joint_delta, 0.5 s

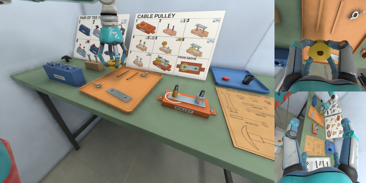R joints 2 69 30 136 128 -67 60, 297 -252 317, 24 88 -40, 97 -24 4, 126, tips 0 -73 123, 72 0 123, 0 72 123, -72 0 123. L joints 55 74 -53 108 -95 89 16, 433 364 86, -1 1 -100, 87 -49 -1, 47, tips 0 29 123, 29 0 123, 0 -31 123, -31 0 123. Torso joints 412. Base. Head 35 34. Camera 149 51 222, 68 48 -56, 57 -82 0

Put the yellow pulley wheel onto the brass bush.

R500500501500500500500500 L581391490528501567640485t500492497i487500496m500513496r513500496 B500500500
